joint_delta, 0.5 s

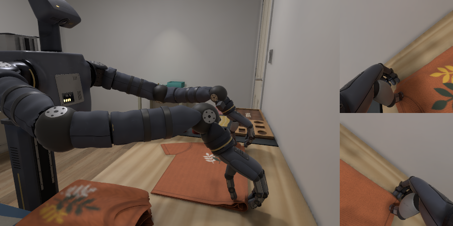R joints 75 20 -70 55 49 -62 36, 755 -161 31, 0 0 -100, 100 0 0, 25, tips 15 27 125, 21 67 125, 4 67 125, -12 67 122, -28 69 109. L joints 69 24 -58 56 45 -64 28, 755 214 30, 0 0 -100, -100 0 0, 26, tips 15 -26 125, 21 -67 125, 4 -67 126, -13 -68 121, -27 -70 109. Torso joints 592. Base. Camera 715 -663 355, -28 93 -24, 96 29 1

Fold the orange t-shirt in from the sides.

R507479503456506512478514t500490500i500509500m500509500r500509500l500510500 L510483502461504512481515t500509500i500490500m500491500r500490500l500491500 B500500500
